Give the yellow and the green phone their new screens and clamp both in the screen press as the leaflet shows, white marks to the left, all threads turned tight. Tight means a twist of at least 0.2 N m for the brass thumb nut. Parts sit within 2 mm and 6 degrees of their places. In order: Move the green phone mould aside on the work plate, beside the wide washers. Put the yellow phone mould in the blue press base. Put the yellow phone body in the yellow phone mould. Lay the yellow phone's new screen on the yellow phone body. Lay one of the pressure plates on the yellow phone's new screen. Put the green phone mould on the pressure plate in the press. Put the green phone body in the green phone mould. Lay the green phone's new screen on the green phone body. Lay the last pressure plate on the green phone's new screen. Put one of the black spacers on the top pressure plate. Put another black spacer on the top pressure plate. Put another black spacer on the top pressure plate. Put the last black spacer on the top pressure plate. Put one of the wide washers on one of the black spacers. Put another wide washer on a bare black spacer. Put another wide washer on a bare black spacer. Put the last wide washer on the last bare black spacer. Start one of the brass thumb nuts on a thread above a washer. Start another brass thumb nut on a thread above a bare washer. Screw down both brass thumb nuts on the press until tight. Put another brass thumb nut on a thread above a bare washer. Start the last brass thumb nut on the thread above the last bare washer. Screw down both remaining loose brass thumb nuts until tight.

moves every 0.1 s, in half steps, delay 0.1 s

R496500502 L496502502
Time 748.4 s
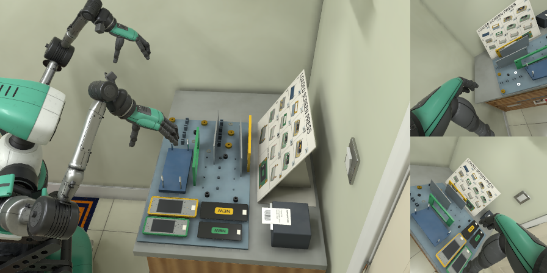C541 R460695470499600500598501521096t515488623i521606624m504606625r487607622l472604602e404700409 L430696584499600500402499479096t515512623i521394624m504394625r487393622l472396602e351706616

R496496502 L496496500
R492482500500500498500e504500496 L492484500500500498500e528486487
R490466500e502486496 L490468500e530478487
R490454502e496470496 L490458500500500498500e526464485
R490450502e494464498 L492452500e526456481
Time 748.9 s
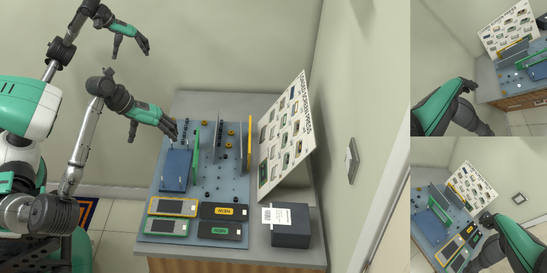C541 R459688470500600500598500521096t515488623i521606624m504606625r487607622l472604602e403695410 L429689584501600500402501480096t515512623i521394624m504394625r487393622l472396602e353703616

R494444500500500498500e494460502 L494446502e527452477
R498452502e492462498 L498452504500500500500e523452477
R500460504e490464496 L498462504e515452480
R498464502e492466494 L498466502e514456482
R498462502e490464494 L498464502e513454480
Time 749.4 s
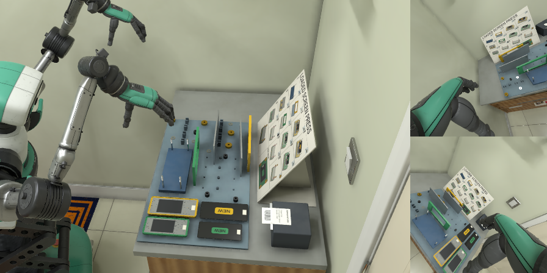C541 R459676469501600500598499521096t515488623i521606624m504606625r487607622l472604602e401685412 L428677584501600500402501480096t515512623i521394624m504394625r487393622l472396602e354694614

R496462502e490464494 L498464502e513454480
R498464502e492466496 L496464502e515456480
R498460502e492464496 L498462502e515454478
R498460504e490462496 L498462502e513452478
R498464504500500500500e490464496 L498464502e515454478
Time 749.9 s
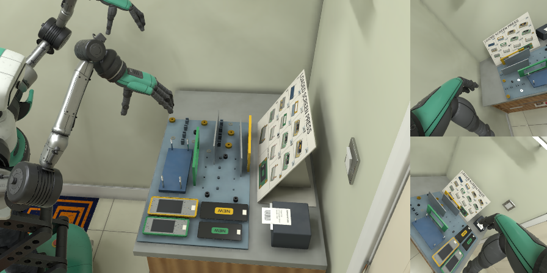C541 R459664469501600500598499521096t515488623i521606624m504606625r487607622l472604602e398671412 L428665584501600500402501480096t515512623i521394624m504394625r487393622l472396602e353682611

R500466502e492466496 L498466502e515456478
R500462502e492462498 L500466504e517456476
R500462502500500500500e492462498 L500464504500500500500e519456473
R500464504e492464500 L500466502e521456471
R500470504e494470500 L500472502500500502500e521464473
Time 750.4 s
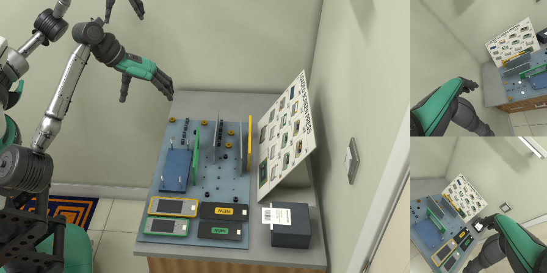C541 R460655469500600500598500521096t515488623i521606624m504606625r487607622l472604602e396662413 L429656584500600500402500480096t515512623i521394624m504394625r487393622l472396602e353674609

R500480504500500502500e496478498 L500482504e523474475
R500490504e498486494 L502492504e523484477
R500498502 Le524490481
R498504502 L498504502
hold
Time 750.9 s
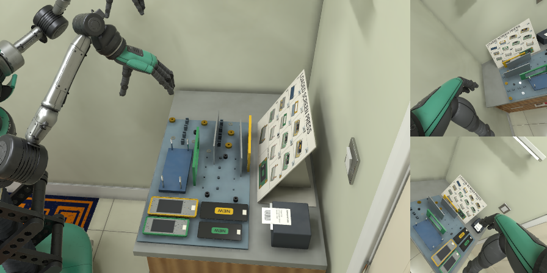C541 R460652470499600500598501521096t515488623i521606624m504606625r487607622l472604602e395655414 L429653584499600500402499480096t515512623i521394624m504394625r487393622l472396602e354670607

R496498502
hold
B501500499
B505501496
B510502491
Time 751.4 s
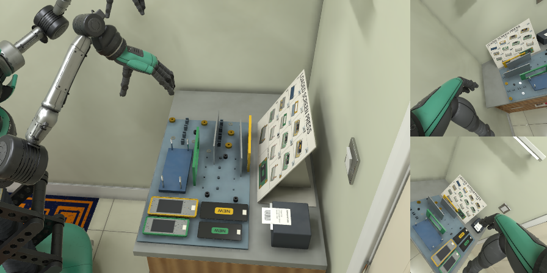C541 R460651469499600500598500521096t515488623i521606624m504606625r487607622l472604602e395655413 L430653584500600500402500480096t515512623i521394624m504394625r487393622l472396602e355670607

B516504485
L502504500 B521505480
B525507477
B530506471
B534506467
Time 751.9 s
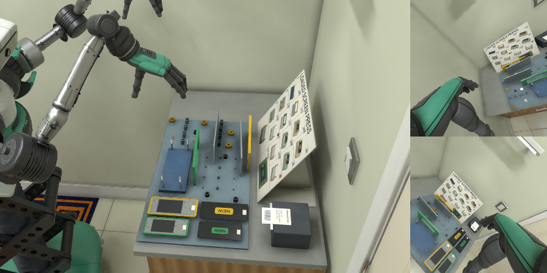C541 R469652466499600500599501514096t515488623i521606624m504606625r487607622l472604602e397656410 L446653582499600500401499486096t515512623i521394624m504394625r487393622l472396602e371669607

R498502496500500500500 B536506466
B538507465
B538507465
B537508466
B535507468
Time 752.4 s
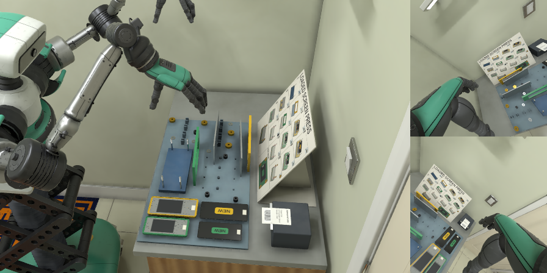C541 R484652451499600500600501500096t515488623i521606624m504606625r487607622l472604602e405656406 L477653569499600500400499500096t515512623i521394624m504394625r487393622l472396602e408669605

B532506470
R494500500 B528505473
B524505477
B519505482
B514503487
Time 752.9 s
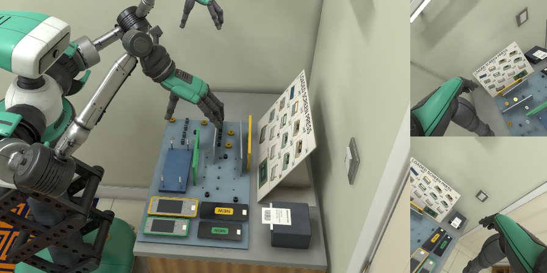C541 R492652440499600500600501492096t515488623i521606624m504606625r487607622l472604602e410656404 L496653559499600500400499509096t515512623i521394624m504394625r487393622l472396602e429669601

B508502493
hold
hold
hold
hold
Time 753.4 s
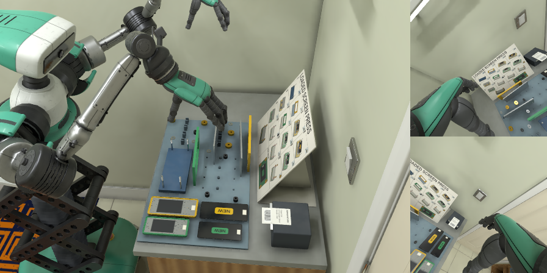C541 R493651438499600500599501490096t515488623i521606624m504606625r487607622l472604602e411656403 L499653557500600500401500511096t515512623i521394624m504394625r487393622l472396602e435669600

hold
hold
R496502502502500500500
R498504510506500498500
R503508522514500498500
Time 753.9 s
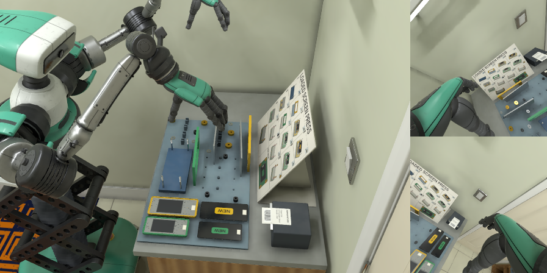C541 R493652439499600501599501490096t515488623i521606624m504606625r487607622l472604602e411656403 L499653557500600500401500511096t515512623i521394624m504394625r487393622l472396602e435669600

R509512534524502497500 L496502500
R513514546534502497500e516514508
R514514558544502497500e514518504
R510510568554504499500e514522502
R508506576564508502500e516526502
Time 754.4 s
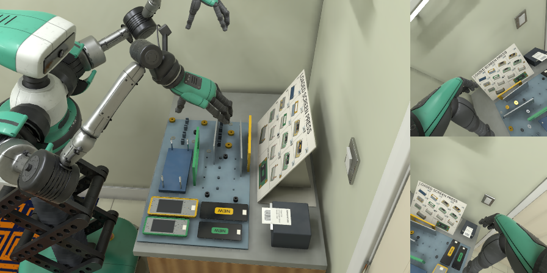C541 R497654452502596529599502488096t515488623i521606624m504606625r487607622l472604602e412659402 L499653557500600500401500511096t515512623i521394624m504394625r487393622l472396602e435669600

R506500582574510508500e516532500
R504490584582510516500e514534500
R500478582591512524500e514536500
R498468572599514533500e514540498
R498456560607516543500e510542496
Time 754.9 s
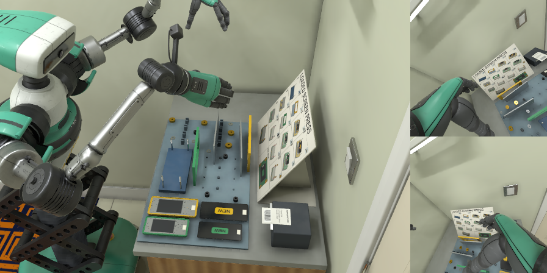C541 R499650476498552585596525487096t515488623i521606624m504606625r487607622l472604602e413666399 L499653557500600500401500511096t515512623i521394624m504394625r487393622l472396602e435669600

R501446542613516553500e512544498
R505438520618514563500e508548496
R508438498620512573500e506544496
R509440478622508581500e502538494
R509446464622502585500e496530492
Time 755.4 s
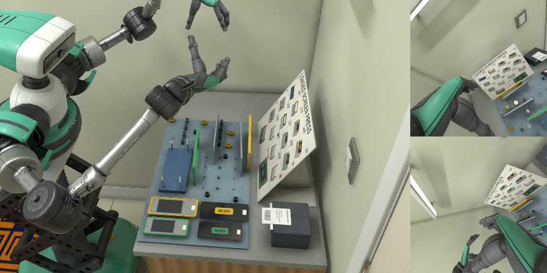C541 R502629481516444582561570536096t515488623i521606624m504606625r487607622l472604602e411678394 L499653557500600500401500511096t515512623i521394624m504394625r487393622l472396602e435669600

R511462454622498591500e492526490
R511480448623494595500e490520490
R513508446621490597500
R515538448617492597500
R515570452613494597500
